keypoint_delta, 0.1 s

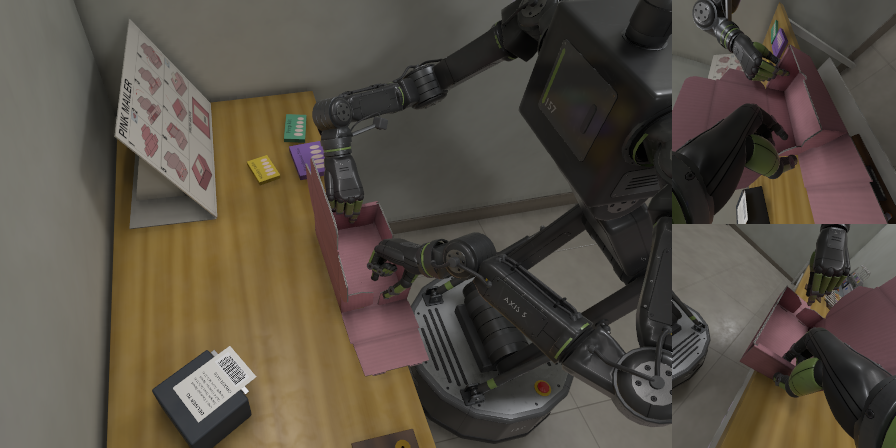R 63 874 756, 3 100 -7, 25 -8 -97, 2, tips 15 35 124, 16 58 126, 7 45 62, -10 42 56, -22 42 51. L 118 836 552, -40 90 -18, 47 3 -88, 16, tips 15 -24 125, 15 -67 126, 7 -43 69, -10 -41 61, -22 -40 56. Base. Camera 1680, 3 77 64, 100 -4 0

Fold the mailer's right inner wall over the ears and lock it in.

R500498499495503522506499480t500484500i499516499m500498505r500499504l501499504 L516493463519515526513507535t500503500i500495500m500500502r500500503l500500502 B500500500
